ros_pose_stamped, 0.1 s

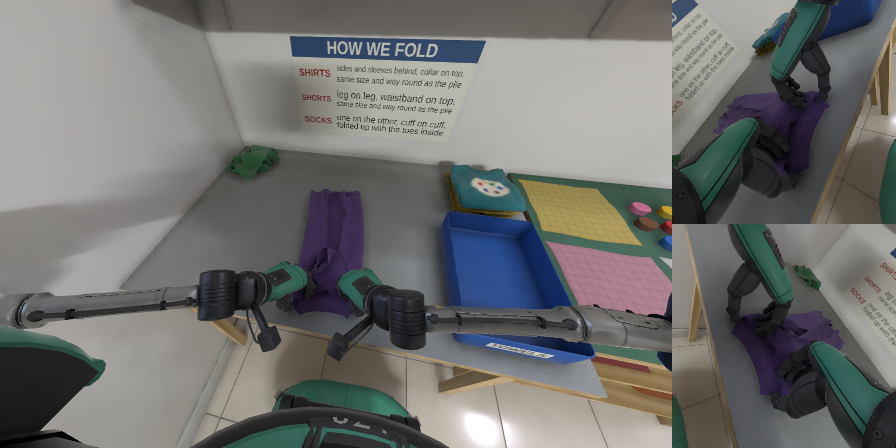R 331 18 17, 6 4 -100, 79 61 7, 24, tips 15 26 125, 21 64 127, 4 65 126, -12 65 122, -28 67 109. L 323 138 17, 4 -3 -100, -80 59 -5, 31, tips 14 -20 125, 21 -66 125, 4 -66 125, -12 -63 122, -27 -67 109. Base. Head 9 43. Camera 126 13 530, 65 11 -76, 15 -99 -2
right_pose: {position: {x: 0.3306, y: 0.0182, z: 0.0170}, orientation: {x: 0.440, y: 0.897, z: 0.029, w: 0.019}}
right_gripper: {position: 0.0236}
right_thumb: {thumb_x: 0.0149, thumb_y: 0.0259, thumb_z: 0.1250}
right_index: {index_x: 0.0209, index_y: 0.0644, index_z: 0.1266}
right_middle: {middle_x: 0.0040, middle_y: 0.0647, middle_z: 0.1256}
right_ring: {ring_x: -0.0123, ring_y: 0.0652, ring_z: 0.1218}
right_little: {little_x: -0.0276, little_y: 0.0666, little_z: 0.1093}
left_pose: {position: {x: 0.3227, y: 0.1375, z: 0.0166}, orientation: {x: -0.450, y: 0.893, z: -0.024, w: 0.013}}
left_gripper: {position: 0.0311}
left_thumb: {thumb_x: 0.0135, thumb_y: -0.0203, thumb_z: 0.1249}
left_index: {index_x: 0.0210, index_y: -0.0665, index_z: 0.1253}
left_middle: {middle_x: 0.0042, middle_y: -0.0664, middle_z: 0.1251}
left_ring: {ring_x: -0.0121, ring_y: -0.0630, ring_z: 0.1221}
left_little: {little_x: -0.0274, little_y: -0.0671, little_z: 0.1094}
base: {forward: 0.0000, left: 0.0000, turn_left: 0.000}
head: {pan: 0.151, tilt: 0.751}

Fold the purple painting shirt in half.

right_pose: {position: {x: 0.3308, y: 0.0165, z: 0.0129}, orientation: {x: 0.441, y: 0.897, z: 0.026, w: 0.017}}
right_gripper: {position: 0.0114}
right_thumb: {thumb_x: 0.0149, thumb_y: 0.0325, thumb_z: 0.1244}
right_index: {index_x: 0.0209, index_y: 0.0573, index_z: 0.1253}
right_middle: {middle_x: 0.0040, middle_y: 0.0592, middle_z: 0.1255}
right_ring: {ring_x: -0.0123, ring_y: 0.0602, ring_z: 0.1218}
right_little: {little_x: -0.0276, little_y: 0.0616, little_z: 0.1093}
left_pose: {position: {x: 0.3240, y: 0.1384, z: 0.0121}, orientation: {x: -0.451, y: 0.892, z: -0.025, w: 0.013}}
left_gripper: {position: 0.0193}
left_thumb: {thumb_x: 0.0147, thumb_y: -0.0277, thumb_z: 0.1238}
left_index: {index_x: 0.0210, index_y: -0.0619, index_z: 0.1253}
left_middle: {middle_x: 0.0041, middle_y: -0.0614, middle_z: 0.1251}
left_ring: {ring_x: -0.0121, ring_y: -0.0570, ring_z: 0.1211}
left_little: {little_x: -0.0274, little_y: -0.0621, little_z: 0.1094}
base: {forward: 0.0000, left: -0.0001, turn_left: 0.000}
head: {pan: 0.149, tilt: 0.750}
